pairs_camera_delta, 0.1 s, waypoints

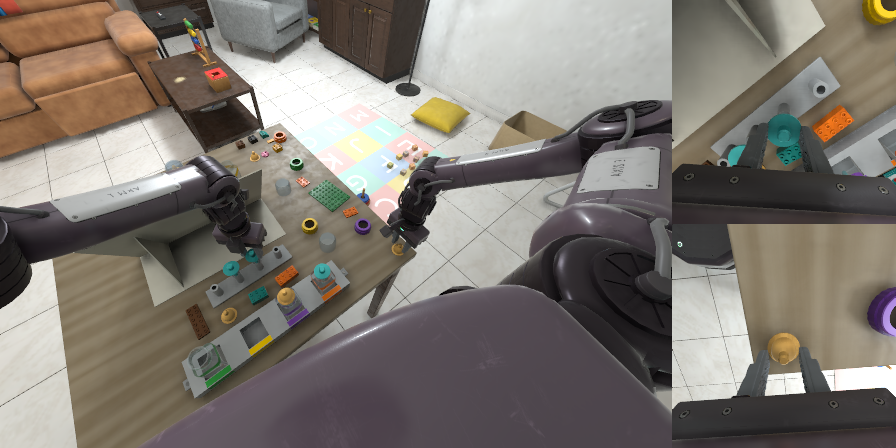R 200 63 782, 0 57 82, -60 -66 45, 34. L -232 78 689, 0 57 82, 99 10 -7, 36. Base. Head -28 55. Camera 718, 0 -56 -83

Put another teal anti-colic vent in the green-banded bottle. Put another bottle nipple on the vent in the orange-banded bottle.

R: position x=+0 y=+0 z=+0 rotation rx=+0.1 ry=+0.0 rz=+0.1 grip=-25 | L: position x=+0 y=+0 z=+0 rotation rx=+0.0 ry=-0.1 rz=-0.4 grip=-23 | base forward=+0 left=+0 turn_left=+0.0
